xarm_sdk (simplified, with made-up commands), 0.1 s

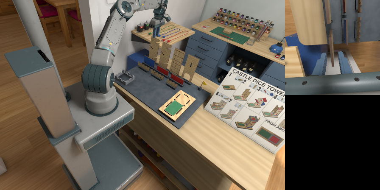R 689 251 245, 0 0 -100, -100 -9 0, 26. Base. Camera -187 -489 754, 52 48 -71, 73 -67 9
arm.set_servo_cartesian([688.7, 251.2, 245.3, -179.9, 0.1, -85.0])
arm.set_gripper_position(203)
base.move(0.0, 0.0, 0.0)

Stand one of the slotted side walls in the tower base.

arm.set_servo_cartesian([689.5, 250.7, 240.1, -179.9, 0.0, -84.9])
base.move(0.1, 0.0, 0.0)
